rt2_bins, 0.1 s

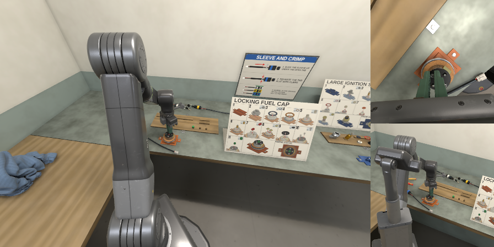R 435 -314 60, 0 0 -100, -100 -4 0, 8. Camera -100 -50 643, 61 -43 -67, -58 -82 0

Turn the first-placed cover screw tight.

0 128 129 128 128 128 85 255
